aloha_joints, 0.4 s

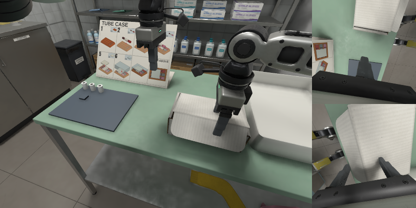R joints 99 28 -95 96 98 -89 -18, 448 -84 113, 0 0 -100, 100 -8 0, 83. L joints 121 15 -126 59 -49 85 114, 554 130 205, -1 -4 -100, -99 15 0, 0. Torso joints 328. Base. Head 13 39. Camera 123 20 411, 75 18 -64, 23 -97 0
[2.117, 0.257, -2.192, 1.031, -0.852, 1.480, 1.997, 0.00, 1.735, 0.487, -1.650, 1.674, 1.712, -1.548, -0.310, 0.75, 0.328, 0.000, 0.000, 0.000, 0.234, 0.689]

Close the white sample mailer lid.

[2.123, 0.227, -2.213, 1.008, -0.859, 1.491, 2.065, 0.00, 1.699, 0.490, -1.668, 1.687, 1.683, -1.521, -0.301, 0.75, 0.327, 0.000, 0.000, 0.000, 0.237, 0.689]
